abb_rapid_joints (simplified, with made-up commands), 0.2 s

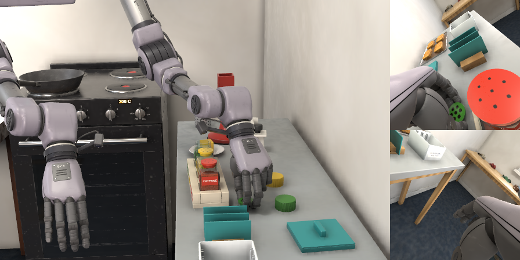R joints 33 -19 45 152 44 -161, 621 42 861, 0 0 -100, 100 0 0, 96, tips 15 -12 123, 26 105 124, 5 106 125, -16 106 122, -40 102 103. L joints 22 15 63 18 -48 -7, 592 407 855, 0 0 -100, -100 -3 0, 31, tips 15 -22 125, 22 -67 126, 5 -69 125, -11 -40 67, -27 -38 60. Torso joints 663. Base. Camera 1597 6 1352, -92 26 -30, 28 96 -2
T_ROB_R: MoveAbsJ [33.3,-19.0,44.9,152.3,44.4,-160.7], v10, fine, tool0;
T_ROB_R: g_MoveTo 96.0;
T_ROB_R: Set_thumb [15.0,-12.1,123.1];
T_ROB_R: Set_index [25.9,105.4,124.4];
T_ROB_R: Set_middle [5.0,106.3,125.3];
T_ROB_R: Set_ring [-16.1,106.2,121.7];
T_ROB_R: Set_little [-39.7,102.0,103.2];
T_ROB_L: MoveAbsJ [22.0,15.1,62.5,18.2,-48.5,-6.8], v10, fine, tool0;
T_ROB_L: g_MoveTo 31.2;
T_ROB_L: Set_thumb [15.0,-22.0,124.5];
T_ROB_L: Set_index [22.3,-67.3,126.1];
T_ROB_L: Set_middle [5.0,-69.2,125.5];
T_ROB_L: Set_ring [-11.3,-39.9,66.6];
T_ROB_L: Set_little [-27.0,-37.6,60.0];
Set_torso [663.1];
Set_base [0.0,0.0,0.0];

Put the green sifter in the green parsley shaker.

T_ROB_L: MoveAbsJ [21.7,15.4,64.0,18.2,-49.8,-6.4], v30, fine, tool0;
T_ROB_L: g_MoveTo 16.0;
T_ROB_L: Set_thumb [15.5,-29.5,123.0];
T_ROB_L: Set_index [22.3,-63.9,125.0];
T_ROB_L: Set_middle [5.0,-67.8,124.4];
T_ROB_L: Set_ring [-11.3,-39.9,64.6];
T_ROB_L: Set_little [-27.0,-37.6,58.0];
